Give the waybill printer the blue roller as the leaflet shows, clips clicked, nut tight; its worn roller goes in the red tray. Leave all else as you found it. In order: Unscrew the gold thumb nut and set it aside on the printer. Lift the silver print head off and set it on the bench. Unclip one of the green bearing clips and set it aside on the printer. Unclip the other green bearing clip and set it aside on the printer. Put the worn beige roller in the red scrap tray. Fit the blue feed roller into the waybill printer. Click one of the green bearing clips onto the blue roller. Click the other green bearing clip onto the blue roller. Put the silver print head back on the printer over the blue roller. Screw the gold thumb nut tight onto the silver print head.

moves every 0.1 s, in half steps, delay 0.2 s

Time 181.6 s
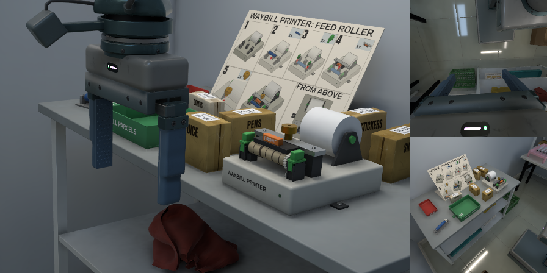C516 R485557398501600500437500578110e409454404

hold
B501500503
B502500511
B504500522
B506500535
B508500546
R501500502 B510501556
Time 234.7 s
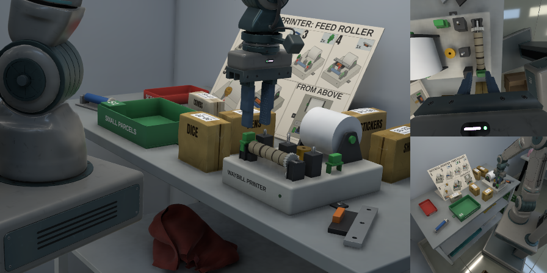C516 R525574520501600500419501441031e463458496

R498522501
R500514500
R500506500500498500469
hold
R502500499500500500500
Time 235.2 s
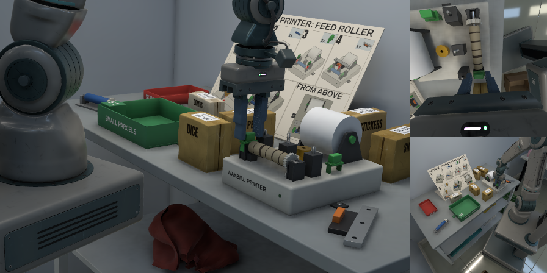C516 R524579521500600500419500441030e466458496

hold
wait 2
R502490499
R500480500
R500468500
R501460502
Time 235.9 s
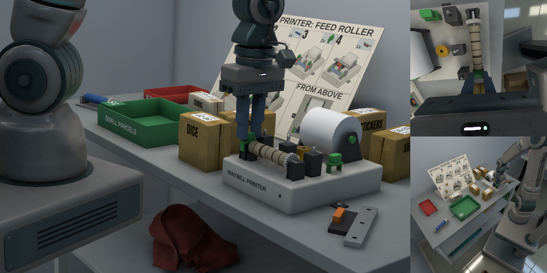C516 R524579521500600500420500441021e466459496

R506460504
R514458509
R532468526
R550486545
R564504554
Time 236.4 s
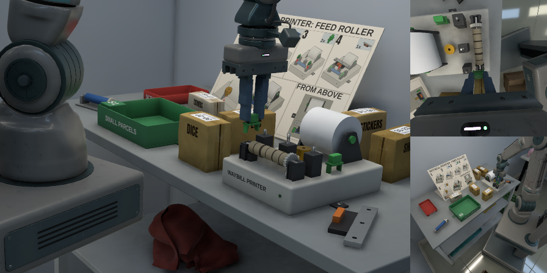C516 R525570521500600500420500441021e460457497

R564514554e576528502
R547534542
R527556524
R510562509
R501556502
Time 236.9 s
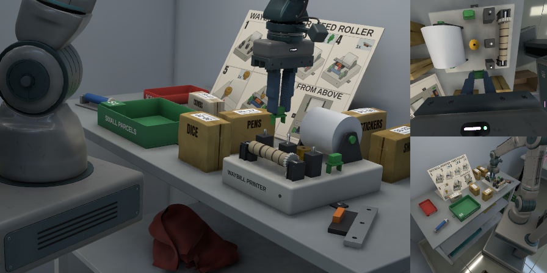C516 R538571533500600500420500441021e476462498

R499540498
R498526501
R500510500
hold
hold
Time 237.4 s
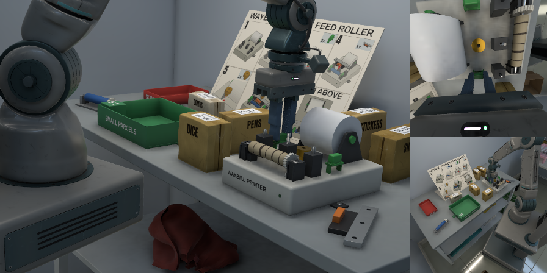C516 R540583534500600500420500441021e484466499

R500502500
R500502500500500500510
hold
hold
hold
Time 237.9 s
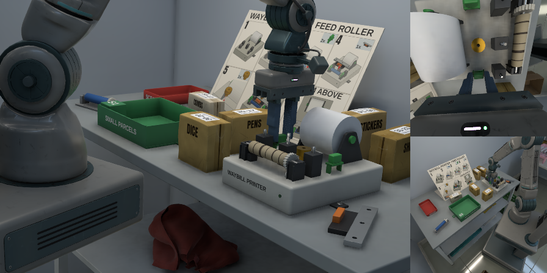C516 R540583534500600500420500441031e484466499

R500496500
R500476500
R499454498
R493452488494500496500
R485466472488500492500
R471482443477500485500
